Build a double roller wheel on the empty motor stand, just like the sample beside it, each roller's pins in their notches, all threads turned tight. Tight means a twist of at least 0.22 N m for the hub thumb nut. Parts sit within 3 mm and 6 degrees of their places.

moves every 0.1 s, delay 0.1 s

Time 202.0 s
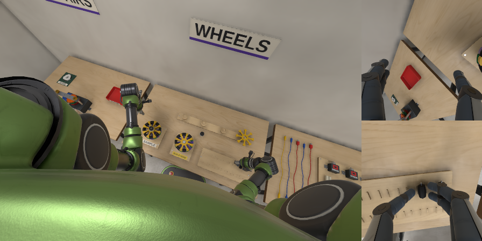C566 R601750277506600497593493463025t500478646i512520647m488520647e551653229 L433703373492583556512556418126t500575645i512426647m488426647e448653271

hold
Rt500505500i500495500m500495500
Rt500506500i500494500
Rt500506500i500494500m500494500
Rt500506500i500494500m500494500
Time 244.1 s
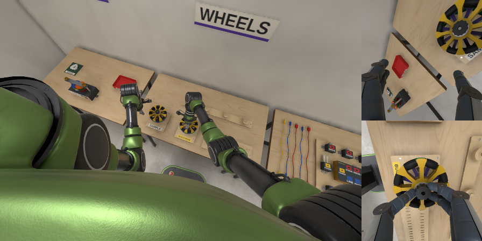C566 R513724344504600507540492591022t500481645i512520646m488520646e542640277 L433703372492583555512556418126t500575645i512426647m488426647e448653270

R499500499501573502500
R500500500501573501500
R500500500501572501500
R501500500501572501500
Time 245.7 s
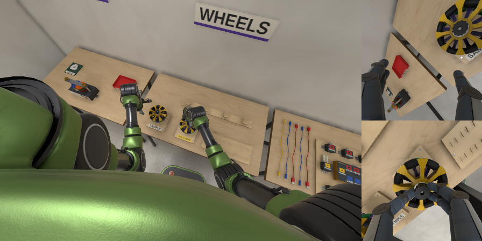C566 R513724346503600494550493414022t500479645i512519646m488518646e548650253 L433703372492583555512556418126t500575645i512426647m488426647e448653270

R500498499500478499500t500499500i500501500m500502500
R500498498500461499500t500498500i500503500m500503500
R499498498501446500500t500497500i500504500m500505500
R499498498501437501500
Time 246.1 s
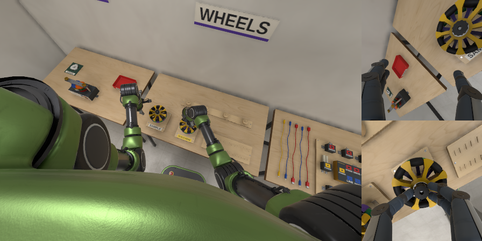C566 R513724345506600494574492433028t500476646i512521646m488520646e548650255 L433703373492583556512556418126t500575645i512426647m488426647e448653270

R500498500501433501500
R500499499500432501500i500502500m500502500
R500499499500431501500i500502500m500502500
R500499498500431500500i500502500
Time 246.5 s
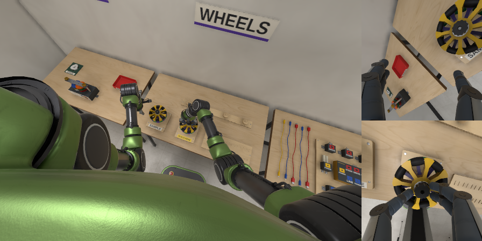C566 R513723345508600501599492507033t500474646i512524646m488524646e547648263 L433703373492583556512556418126t500575645i512426647m488426647e448653271

R501498498500431500500
R501498498500432500500m500501500
R502498498499432500500
R502499498499432500500
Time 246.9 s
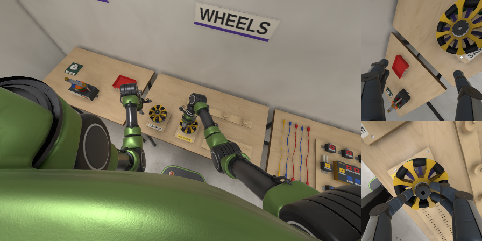C566 R513723345504600507561492579034t500474646i512525647m488525646e544642273 L433703372492583555512556418126t500575645i512426647m488426647e448653270

R502499498499432500500
R502499498500432500500
R502499498500432499500
R502499498500431499500
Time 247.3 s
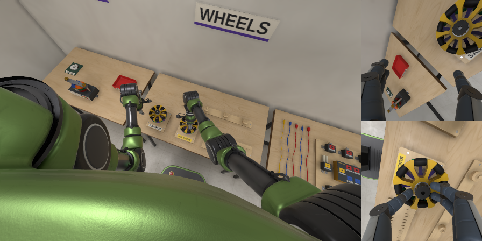C566 R514723344498600508484492598035t500474646i512525647m488525646e539638280 L433703372492583555512556418126t500575645i512426647m488426647e448653270

R501499499500431499500
R502499500500431499500
R502499500500432499500
R502499500500432499500
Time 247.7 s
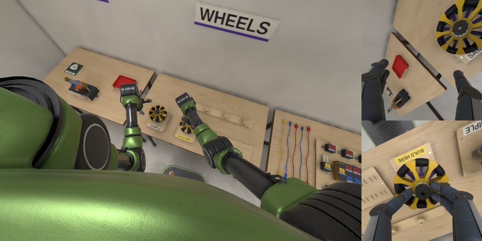C566 R514723345493600504416492554035t500474646i512525647m488525646e536639277 L433703372492583555512556418126t500575645i512426647m488426647e448653270

R501499500500432499500
R500499500500431499500
R500499500500431499500
R500499500501432500500
